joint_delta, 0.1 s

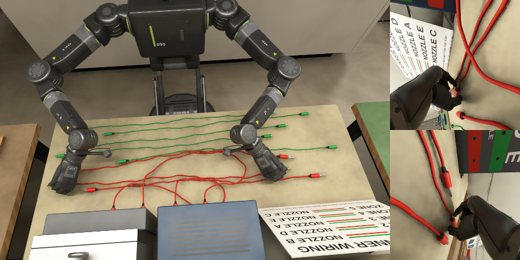R joints 79 51 -84 88 24 -77 31, 605 -430 12, 0 -71 -71, 100 0 0, 14, tips 14 27 124, 15 68 125, 7 44 74, -10 40 66, -21 39 59. L joints 76 41 -78 84 20 -91 35, 607 374 13, -9 70 -71, -99 -13 0, 13, tips 15 -27 124, 15 -67 125, 6 -43 74, -10 -40 66, -21 -39 60. Torso joints 245. Base. Camera 881 63 887, -47 1 -88, 6 100 -2

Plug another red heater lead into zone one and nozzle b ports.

R500500500499500501500499t501502500i500497500m500500500r500500499l500500500 L500500500499500501500500t500499501i500502500m500499500r500500499l500500500
